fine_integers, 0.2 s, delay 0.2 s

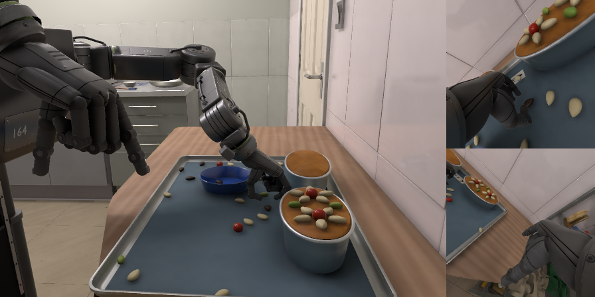R 419 -310 1165, 0 0 -100, 99 13 0, 61, tips 12 -11 103, 13 89 104, 5 36 62, -8 33 55, -18 33 50. L 558 107 949, 0 0 -100, -97 -23 0, 13, tips 14 -22 91, 14 -57 92, 6 -37 62, -8 -34 55, -18 -33 50. Base. Camera 607 -600 1273, -19 94 -28, 98 19 -2
41853,-30984,116541,20764,23575,52,6071,1246,-1059,10311,1314,8909,10383,523,3634,6205,-822,3324,5515,-1806,3311,4963,55840,10685,94943,-24610,19504,69,1292,1400,-2155,9061,1410,-5748,9201,553,-3667,6186,-807,-3415,5508,-1816,-3298,4962,0,0,0

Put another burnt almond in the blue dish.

41839,-30954,116552,20758,23573,40,6070,1245,-1010,10350,1326,8854,10388,524,3634,6215,-824,3325,5517,-1833,3315,4918,55765,10695,92750,-24421,19740,93,532,1499,-2655,9060,1510,-5148,9200,554,-3681,6153,-808,-3419,5516,-1801,-3291,4961,-20,-5,2
